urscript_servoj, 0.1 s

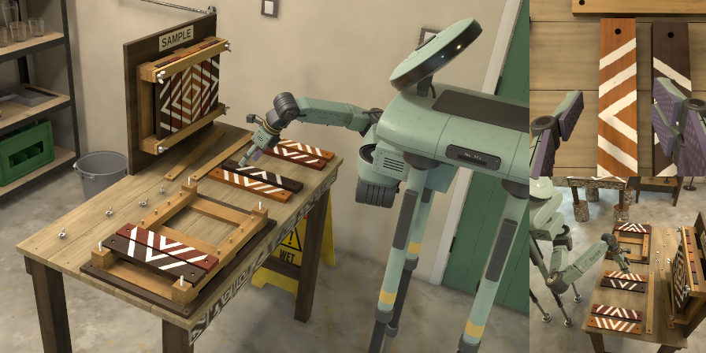R joints 76 93 -67 130 -96 88 54, 681 -68 110, 49 0 -87, 1 -100 0, 64. Torso joints 589. Base. Camera -100 1442 1006, 37 -79 -49, -88 -46 7
servoj([1.3242, 1.6283, -1.1776, 2.2653, -1.6836, 1.5358, 0.9401])
rq_move(118)
set_torso([0.589])
set_base([0.000, 0.000, 0.0000])

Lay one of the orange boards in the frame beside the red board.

servoj([1.3617, 1.5685, -1.2776, 2.3363, -1.7845, 1.4919, 0.9636])
set_base([0.000, 0.000, -0.0003])
